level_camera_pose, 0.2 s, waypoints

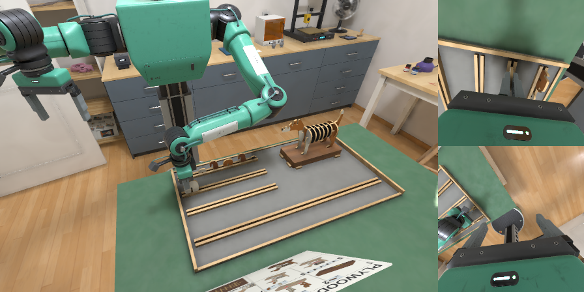R -427 297 503, 0 100 1, -100 0 7, 110. L -142 620 527, 1 100 0, -33 0 94, 5. Base. Camera 687, -2 64 77, 100 3 0
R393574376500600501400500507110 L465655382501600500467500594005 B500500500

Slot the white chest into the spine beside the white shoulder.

L465652382501600500467501594000
